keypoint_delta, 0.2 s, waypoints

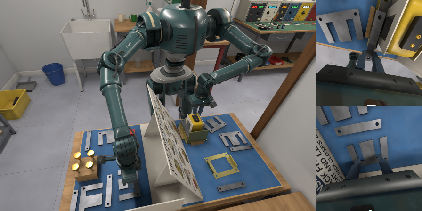R -84 639 292, 0 100 0, -23 0 97, 50. L 235 621 643, 0 100 0, -98 0 -21, 20. Base. Camera 693, 3 66 75, 100 -4 0

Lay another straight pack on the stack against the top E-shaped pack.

R500500500 L496506498511500500489500495 B500500500
